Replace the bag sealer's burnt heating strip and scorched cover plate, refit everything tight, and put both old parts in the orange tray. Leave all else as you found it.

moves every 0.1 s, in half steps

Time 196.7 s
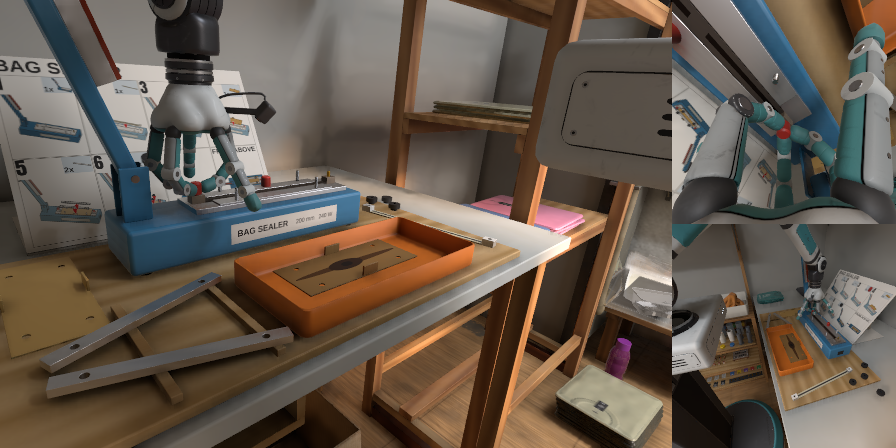C519 R452542391500600500425500434011t500487632i602467639m508511632r492511632l398467638e525415360

Rt500514489m493490491r508489490l506502504
R502496500t500516487m492488489r509487488l507502504
R504494501l507502504
R505490503l507502504
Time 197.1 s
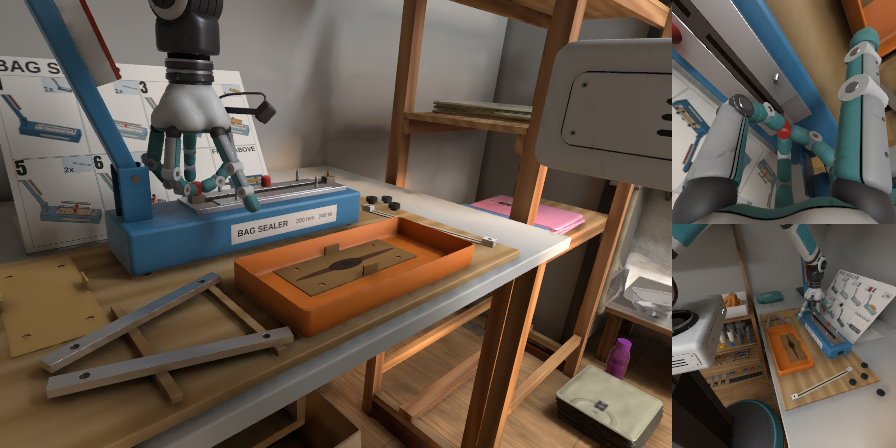C519 R452542391500600500425500434011t500488633i600468640m508511632r492512632l406469642e525415360

R507482504l506502503
R507474504
R507474502
R506478501
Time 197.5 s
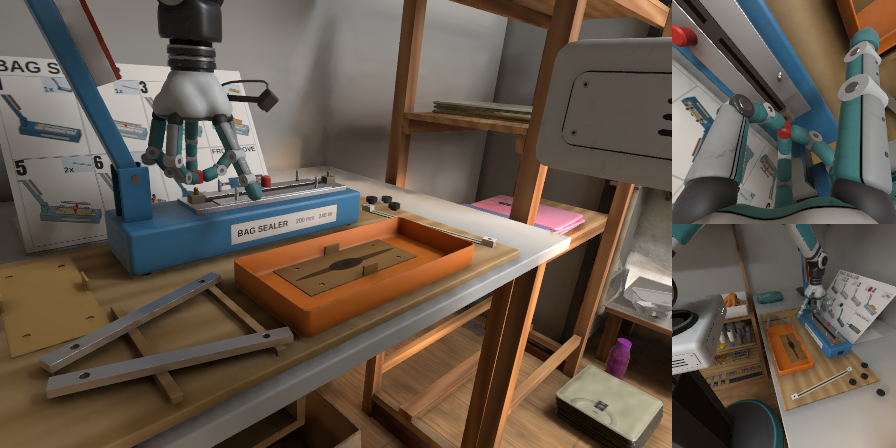C519 R453537392500600500425500434011t500488633i600468640m508511632r492512633l411471645e527412360

R504484499
hold
hold
hold
R516494506
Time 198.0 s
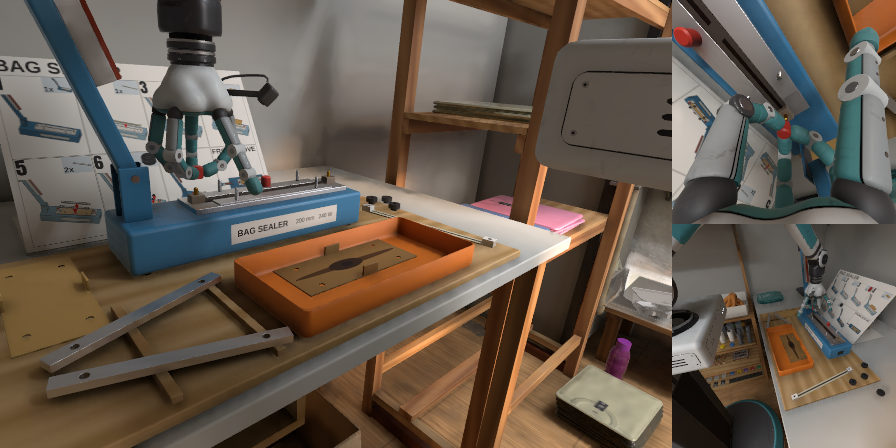C519 R453536392500600500425500434011t500488633i600468640m508511632r492512633l411471645e528411359

R532490515t500514488m492489489r507487488
R556482526t500513489m493489490r507487489
R574482531
R576496535r507488489
